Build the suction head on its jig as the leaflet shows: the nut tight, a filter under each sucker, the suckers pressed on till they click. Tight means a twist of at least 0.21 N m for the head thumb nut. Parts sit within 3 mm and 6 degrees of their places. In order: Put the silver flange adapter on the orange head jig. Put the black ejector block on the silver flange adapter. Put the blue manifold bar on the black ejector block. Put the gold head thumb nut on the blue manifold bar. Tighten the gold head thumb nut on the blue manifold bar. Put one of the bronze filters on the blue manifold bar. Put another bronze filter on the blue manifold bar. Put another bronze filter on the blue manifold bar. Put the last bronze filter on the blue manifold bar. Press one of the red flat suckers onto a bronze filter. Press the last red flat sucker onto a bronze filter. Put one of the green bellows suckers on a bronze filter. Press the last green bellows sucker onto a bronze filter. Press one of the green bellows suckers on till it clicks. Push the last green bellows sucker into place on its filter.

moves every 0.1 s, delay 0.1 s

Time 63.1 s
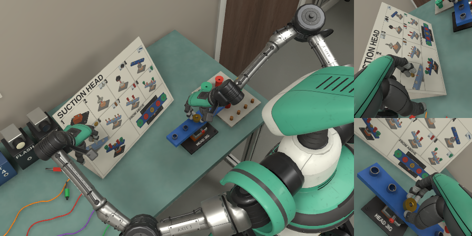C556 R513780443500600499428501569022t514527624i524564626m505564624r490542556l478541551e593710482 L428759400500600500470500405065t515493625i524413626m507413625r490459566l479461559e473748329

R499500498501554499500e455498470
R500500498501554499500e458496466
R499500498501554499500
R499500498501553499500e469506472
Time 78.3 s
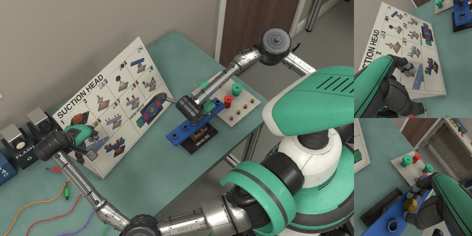C556 R512781443500600500533500594027t514525624i524566626m506567626r490543556l478542551e571713466 L428759400500600500470500405065t515493625i524413626m507413625r490459566l479461559e473748329

R501499499500448500500t500494500i500508500m500506500r500499502l500499501
R501499499500447500500t501496500i500506500m500505500r500497503l501498505
R501500500500447500500r500498506l500499503
R500499501500447500500r500499504l501498503
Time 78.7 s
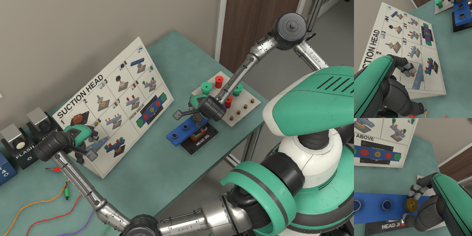C556 R512781443501600501458500591037t515521624i524573626m506573626r490540560l478540555e583706475 L428759399500600500470501405065t515493625i524413626m507413625r490459566l479461559e473748329

R501499501499447500500l501498503
R501500500499447500500r500500502e544507526
R501500500499446500500r500500502
R500499500499447500500r500500502l500500502e536511517
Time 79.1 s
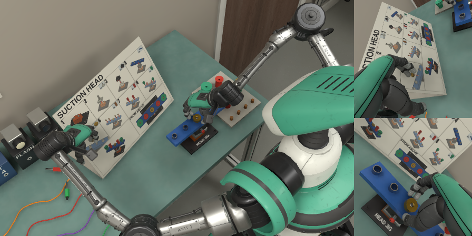C556 R513781443502600501406501534038t515520624i524573626m506573626r490540563l479538557e601709485 L428759400500600500470500405065t515493625i524413626m507413625r490459566l479461559e473748329

R500499501499452501500r500500502
R499499502499458501500r500500502
R499499501499460500500r500500502l500501501
R500500501499461500500e503519506
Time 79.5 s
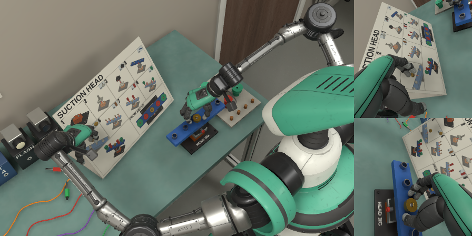C556 R513781443501600501403501477038t515520624i524573626m506573626r490540565l478538559e608713489 L428759400500600500470500405065t515493625i524413626m507413625r490459566l479461559e473748329

R500500501498461500500
R500500501498458499500e487527502
R500500500499453499500
R499500500499449500500
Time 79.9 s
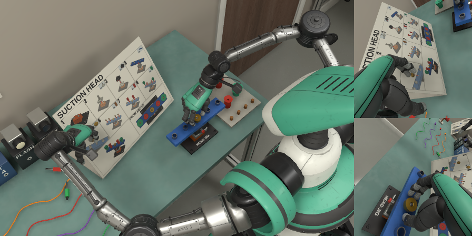C556 R513781443501600501440501420038t515520624i524573626m506573626r490540566l478539560e604725490 L428759400500600500470500405065t515493625i524413626m507413625r490459566l479461559e473748329

R500500500499447500500e460521487
R500500500499446500500
R500499499499446499500e454506476
R500500499500446499500
